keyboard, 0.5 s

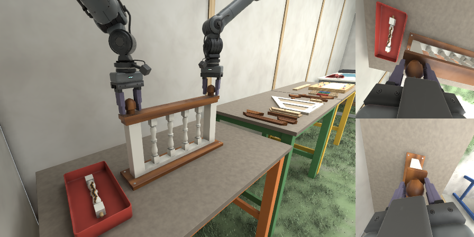R 159 164 841, 0 100 0, 88 0 -47, 51. L -167 164 576, -1 100 0, 71 1 70, 51. Base. Camera 451, -1 33 94, 100 2 0

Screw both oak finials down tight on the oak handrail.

R> q2 x20 L> q2 x19
